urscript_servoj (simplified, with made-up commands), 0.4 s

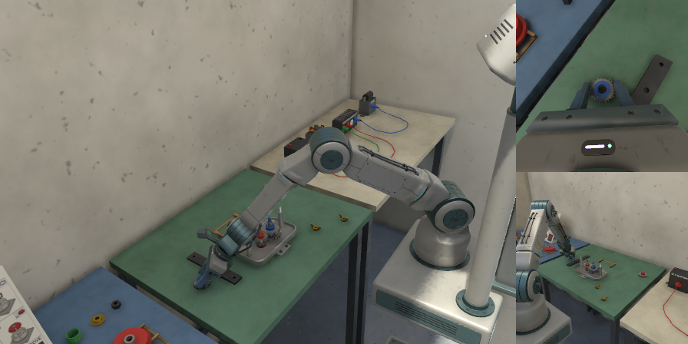R joints -38 53 -3 89 121 2 61, 635 425 28, 51 38 -77, 59 -81 0, 46. Torso joints 559. Base. Camera -165 1069 970, 55 -67 -50, -79 -60 -7
servoj([-0.6695, 0.9180, -0.0483, 1.5501, 2.1032, 0.0295, 1.0718])
rq_move(149)
set_torso([0.559])
set_base([0.000, 0.000, 0.0000])

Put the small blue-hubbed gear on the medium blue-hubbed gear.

servoj([-0.6718, 0.9207, -0.0515, 1.5483, 2.1049, 0.0312, 1.0722])
rq_move(242)
set_base([0.000, 0.000, -0.0001])
